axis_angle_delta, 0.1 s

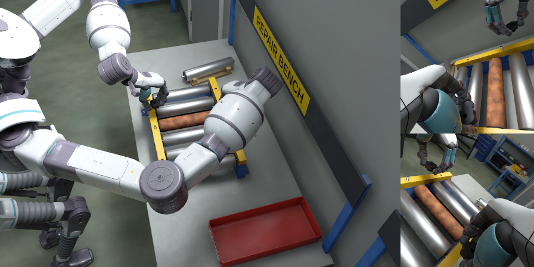R 774 -356 181, 0 0 -100, -4 100 0, 28, tips 17 33 152, 33 78 154, 9 84 155. L 556 -163 174, 0 0 -100, -98 -20 0, 28, tips 20 -33 153, 34 -81 155, 8 -81 154. Base. Camera 178 -1118 1224, 33 55 -77, 85 -52 -1

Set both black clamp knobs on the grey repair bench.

right position: -0.8 -3.8 0.8; rotation: 0.02 -0.01 -1.00 9.5; gripper: 1.3; thumb: 0.5 2.7 -0.8; index: -0.2 -1.1 -0.4; middle: 0.0 -1.6 -0.6
left position: 2.5 4.5 -0.1; rotation: -0.02 0.01 -1.00 9.3; gripper: 1.3; thumb: 0.5 -3.5 -1.2; index: -0.3 1.9 -0.6; middle: 0.0 1.6 -0.7
base: 0.0 0.0 0.0
